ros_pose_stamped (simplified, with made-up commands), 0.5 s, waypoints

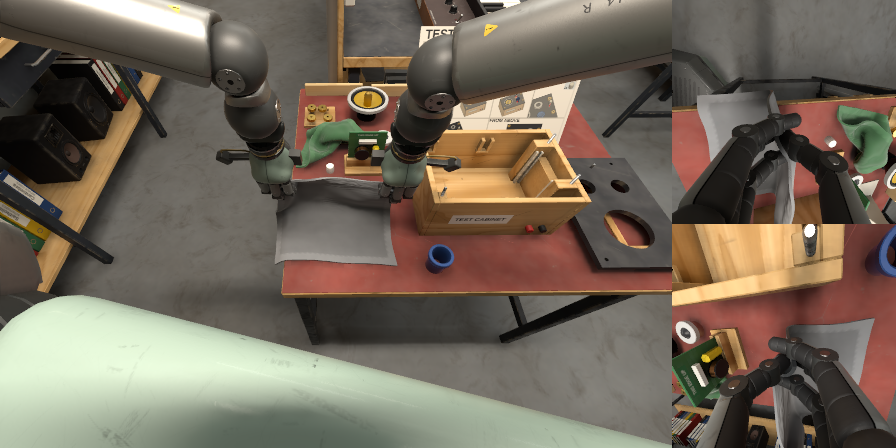R 534 -10 916, 23 5 -97, -96 -17 -23, 0, tips 0 -2 142, 23 -7 142, 0 14 150, -23 -6 142. L 489 220 912, 22 5 -97, 96 16 22, 0, tips 0 3 144, 23 9 142, 0 -13 149, -23 6 143. Base. Camera 122 17 1403, 52 12 -85, 23 -97 0
right_pose: {position: {x: 0.5336, y: -0.0099, z: 0.9156}, orientation: {x: -0.763, y: 0.636, z: -0.072, w: 0.090}}
right_gripper: {position: 0.0000}
right_thumb: {thumb_x: 0.0000, thumb_y: -0.0019, thumb_z: 0.1424}
right_index: {index_x: 0.0230, index_y: -0.0070, index_z: 0.1420}
right_middle: {middle_x: 0.0000, middle_y: 0.0139, middle_z: 0.1495}
right_ring: {ring_x: -0.0230, ring_y: -0.0058, ring_z: 0.1424}
left_pose: {position: {x: 0.4893, y: 0.2204, z: 0.9121}, orientation: {x: 0.641, y: 0.759, z: 0.088, w: 0.069}}
left_gripper: {position: 0.0000}
left_thumb: {thumb_x: 0.0000, thumb_y: 0.0030, thumb_z: 0.1436}
left_index: {index_x: 0.0230, index_y: 0.0089, index_z: 0.1418}
left_middle: {middle_x: 0.0000, middle_y: -0.0125, middle_z: 0.1493}
left_ring: {ring_x: -0.0230, ring_y: 0.0058, ring_z: 0.1427}
base: {forward: 0.0000, left: 0.0000, turn_left: 0.000}

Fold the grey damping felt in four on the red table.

right_pose: {position: {x: 0.5021, y: -0.0164, z: 0.8898}, orientation: {x: -0.747, y: 0.626, z: -0.143, w: 0.176}}
right_thumb: {thumb_x: 0.0000, thumb_y: 0.0130, thumb_z: 0.1330}
right_index: {index_x: 0.0230, index_y: -0.0067, index_z: 0.1420}
right_middle: {middle_x: 0.0000, middle_y: -0.0069, middle_z: 0.1410}
right_ring: {ring_x: -0.0230, ring_y: -0.0067, ring_z: 0.1416}
left_pose: {position: {x: 0.4571, y: 0.2165, z: 0.8876}, orientation: {x: 0.629, y: 0.745, z: 0.173, w: 0.141}}
left_thumb: {thumb_x: 0.0000, thumb_y: -0.0136, thumb_z: 0.1337}
left_index: {index_x: 0.0230, index_y: 0.0089, index_z: 0.1411}
left_middle: {middle_x: 0.0000, middle_y: 0.0074, middle_z: 0.1411}
left_ring: {ring_x: -0.0230, ring_y: 0.0077, ring_z: 0.1413}
base: {forward: 0.0000, left: 0.0000, turn_left: -0.001}
